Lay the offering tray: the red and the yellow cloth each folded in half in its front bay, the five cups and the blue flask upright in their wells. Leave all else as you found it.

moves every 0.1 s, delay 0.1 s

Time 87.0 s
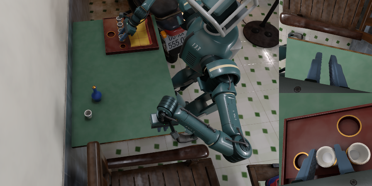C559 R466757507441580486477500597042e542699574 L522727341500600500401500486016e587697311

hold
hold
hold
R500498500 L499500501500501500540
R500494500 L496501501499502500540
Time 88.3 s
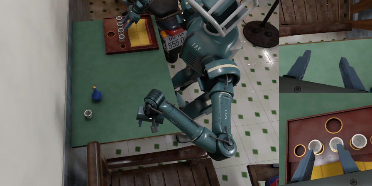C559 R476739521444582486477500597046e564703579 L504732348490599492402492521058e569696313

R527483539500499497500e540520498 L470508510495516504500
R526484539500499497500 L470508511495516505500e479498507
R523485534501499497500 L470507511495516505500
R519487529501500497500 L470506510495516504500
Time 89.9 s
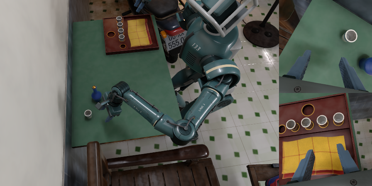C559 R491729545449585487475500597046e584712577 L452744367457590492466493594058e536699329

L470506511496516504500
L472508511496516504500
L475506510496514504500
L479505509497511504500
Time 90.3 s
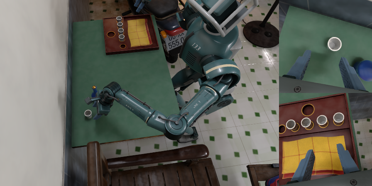C559 R491729545449585487475500597046e584712577 L440748372450587497490497599058e530701335

L487503506498507502500
L494501503499504501500
hold
L499500500
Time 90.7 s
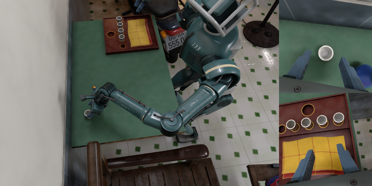C559 R491729545449585487475500597046e584712577 L435748374448585500499500600058e529702337

hold
hold
L500501500
L498504500
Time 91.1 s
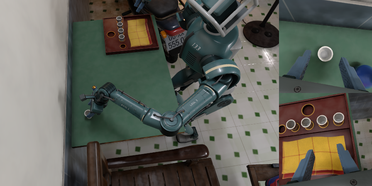C559 R491729545449585487475500597046e584712577 L435749374448585500499500600058e529702337

L494512500
L491519500
L489522501
L490521501
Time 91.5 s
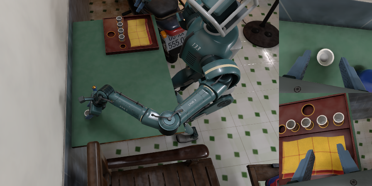C559 R491729545449585487475500597046e584712577 L431756374448585500499500600058e526705340

L493514501
L496507499
hold
L500501500
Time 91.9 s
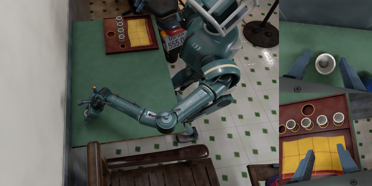C559 R491729545449585487475500597046e584712577 L429760374448585500499500600058e525707342

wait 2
L500500500500500500460
L500500500500500500460
L500500500500500500460
L500500500500500500460
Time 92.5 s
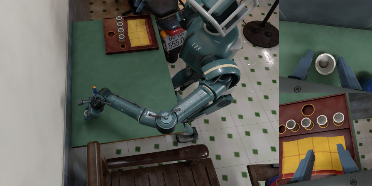C559 R491729545449585487475500597046e584712577 L429760374448585500499500600039e525707342

L500500500500500500463
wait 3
L501498500
L502495500
L506487501
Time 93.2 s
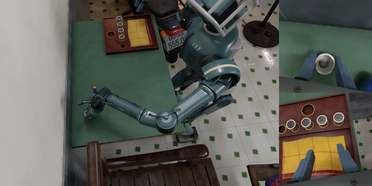C559 R491729545449585487475500597046e584712577 L429759374448585500499500600036e525707341

L512480503500501500500
L524479505500503500500e512487484
L536482509500505500500
L544486511500506500500
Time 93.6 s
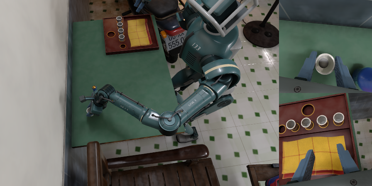C559 R491729545449585487475500597046e584712577 L435753376448585501501500600036e528704337

L547490514500506499500
L544493521500507499500
L538494528500507500500
L530497537500507500500
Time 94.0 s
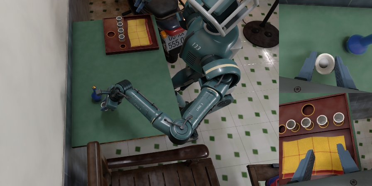C559 R492729544449585487475500597046e584712577 L456747384448585506512500599036e539701327

L524499545500507500500
L521500549500507499500e482496515
L520500549500507499500
L520500550500507500500
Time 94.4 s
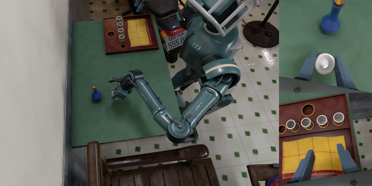C559 R491729545449585487475500597046e584712577 L467746402449585511522500598036e532700333

L520500550500507500500
L517500550500507500500
L513500551500507500500
L508500552501507500500
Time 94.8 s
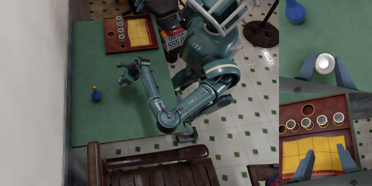C559 R491729545449585487475500597046e584712577 L475747424450585516532500595036e522700345

L504500553501507500500
L500499553500507500500
L499499554500507500500
L500499554500507500500
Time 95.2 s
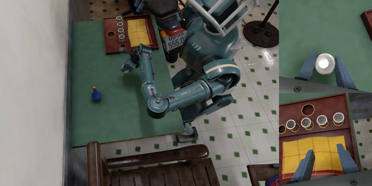C559 R491729544449585487475500597046e584712577 L476746447453586521541500591036e513700363

L500499553501507500500
L499499553501507500500
L499501552500507500500
L497505552500507501500
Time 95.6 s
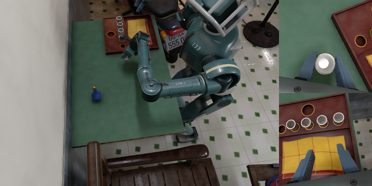C559 R491729544449585487475500597046e584712577 L476746470456586526551500586036e509701383

L495509550500507501500
L494511543501506500500
L494512534501505500500
L495509521
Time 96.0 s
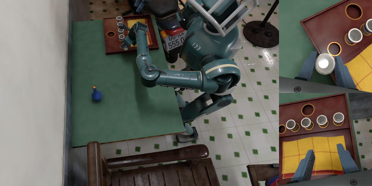C559 R491729545449585487475500597046e584712577 L474750490458586530558500581036e510703400

L497504510
L499501503500501500500
hold
L500500500500500500500
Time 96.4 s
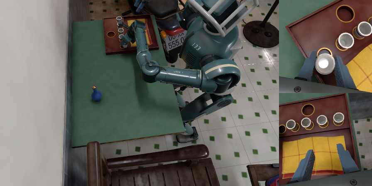C559 R491729545449585487475500597046e584712577 L473752494458585531560500580036e510704403

hold
hold
L498500501
L496500503
L493501505
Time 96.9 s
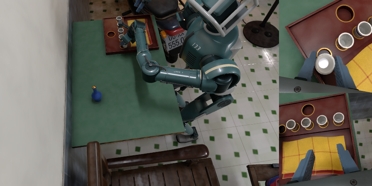C559 R491729545449585487475500597046e584712577 L473752494458585531560500580036e511704404

L492502507
L494504505
L497505503
L498509501
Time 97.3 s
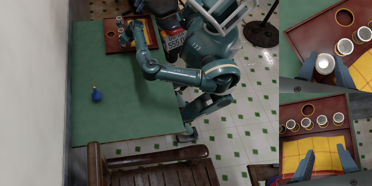C559 R491729545449585487475500597046e584712577 L470753497458585531560500580036e511705407

L499511500
L500510500
L500507500
hold
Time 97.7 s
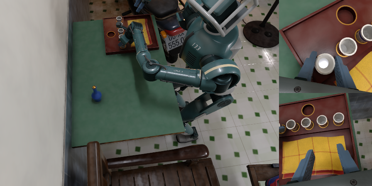C559 R491729545449585487475500597046e584712577 L470757497458585531560500580036e512707407

hold
hold
L500500500500500500510
hold
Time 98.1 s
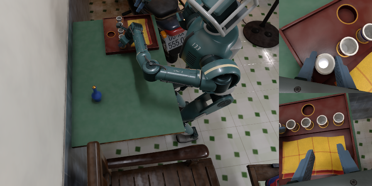C559 R491729545449585487475500597046e584712577 L470758497458585531560500580036e512707407

hold
hold
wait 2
L501498500
L501495499
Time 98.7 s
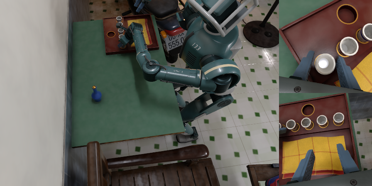C559 R491729545449585487475500597046e584712577 L470757497458585531560500580046e512707407

R499500498 L503486497
R498500494500499500500 L505478494500499500500
R494500482 L508475485500498499500e496484484
R490500471500499500500e477491504 L510477474499497498500e496483476
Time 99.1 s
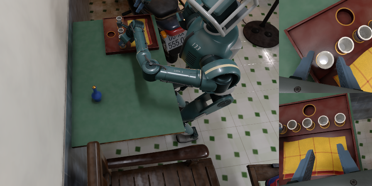C559 R490729541449585486474500597046e582710578 L472749494458585531559500581046e510703403

R487500461501498500500e466488504 L511484463499495497500
R485500454e459485504 L513490455499493497500
R483499451500498500500 L514492450499492496500
R483500451500498500500 L515494449499492496500
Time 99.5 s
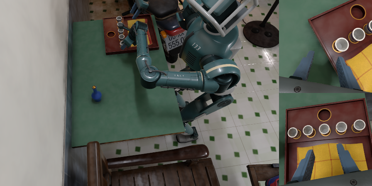C559 R484729522450585485472500596046e565703579 L477744475459588526551498586046e509699387

R483500451500498500500 L514494450498492496500
R484500451500498500500 L514494450498492496500
R484500451500498500500 L515493449499493496500
R483499451500498501500e449477477 L515493449499493496500
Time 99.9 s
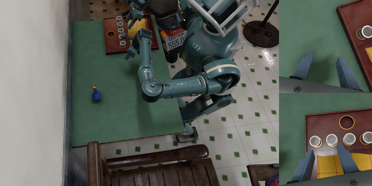C559 R477729501451586484469500595046e542694574 L484741454462590520541497591046e512697368

R483500451499498501500 L515494449498492496500
R483500452500498500500 L515494450498492496500
R484500452500498500500 L515494450499492495500
R483500451500498500500 L515494449499492495500
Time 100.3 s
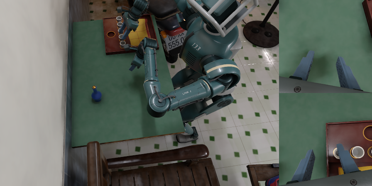C559 R470729480451586483466500594046e521686561 L490738432465592514530497595046e519696351

R483500451500497501500e464487461 L515494449498492496500e527494461
R484500451e468488460 L515494450498493496500
R484499451499498501500e471491457 L515493449499493496500
R483500451499498500500e474495456 L515493450499492496500
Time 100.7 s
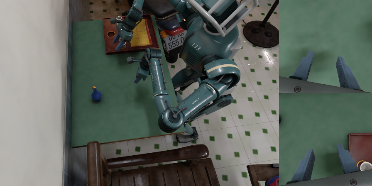C559 R463730459451585481463500593046e507681543 L496735411469594509520497598046e532694334

R483500451500497500500e477497455 L515493450498492496500
R484500452e481497455 L515493450498493496500
R484500452500498501500 L515493450499493496500
R484499452500498501500 L515494450499492496500
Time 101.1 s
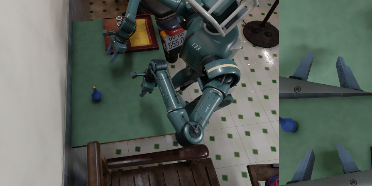C559 R456730438452585480460500592046e498680522 L503732389473596504508498600046e550694321

R483499452500498500500 L515493451499492496500
R483500451499498500500 L515493452498493495500
R484500452499497501500 L513494457499494496500
R484500453 L511495464499494497500
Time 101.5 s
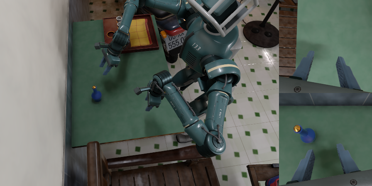C559 R449730417453585478457500590046e494682502 L509729369479598500498499600046e567695313

R485500458500498500500 L508497477
R488499466500498500500 L503499489499498499500
R492500479
R495500490 L500500500
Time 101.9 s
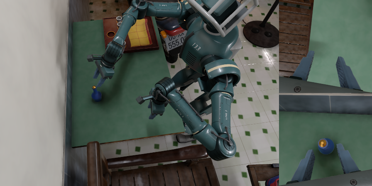C559 R444730402454586477455500589046e496684485 L511728362480598498494500600046e572696312

hold
hold
R500500500
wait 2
R499502500
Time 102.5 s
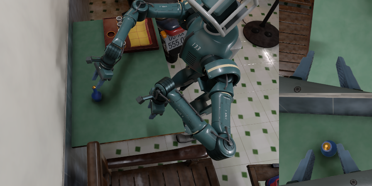C559 R443730401454585477455500589046e496684484 L511728362480598498494500600046e572696312

R498506500
R495517498
R493527496
R491532496
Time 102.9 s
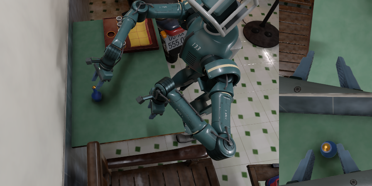C559 R442735400454585477455500589046e496688482 L511728362480598498494500600046e572696312

R491530496
R494520498
R498510499
R499503500500500501500
